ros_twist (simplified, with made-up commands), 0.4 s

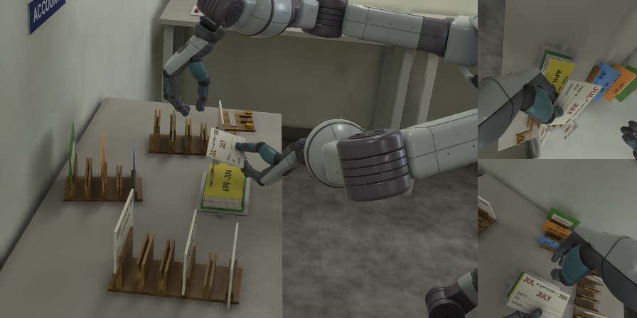R 846 -21 246, -28 0 -96, 96 0 -28, 15, tips 21 40 153, 34 75 154, 9 76 154. L 720 -55 121, 81 -58 11, -17 -4 99, 0, tips 22 -47 152, 31 -65 155, 7 -67 154. Base. Camera 710 1671 907, 1 -91 -42, -100 -5 8

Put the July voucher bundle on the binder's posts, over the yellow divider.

right_twist: {linear: {x: 0.045, y: 0.042, z: 0.010}, angular: {x: 0.00, y: -0.67, z: 0.00}}
right_gripper: {position: 0.015}
right_thumb: {thumb_x: 0.000, thumb_y: 0.000, thumb_z: 0.000}
right_index: {index_x: 0.000, index_y: 0.000, index_z: 0.000}
right_middle: {middle_x: 0.000, middle_y: 0.000, middle_z: 0.000}
left_twist: {linear: {x: -0.012, y: 0.002, z: -0.034}, angular: {x: 0.01, y: 0.50, z: -0.01}}
left_gripper: {position: 0.000}
left_thumb: {thumb_x: 0.000, thumb_y: 0.000, thumb_z: 0.000}
left_index: {index_x: 0.000, index_y: 0.000, index_z: 0.000}
left_middle: {middle_x: 0.000, middle_y: 0.000, middle_z: 0.000}
cmd_vel: {linear: {x: 0.000, y: 0.000}, angular: {z: 0.000}}
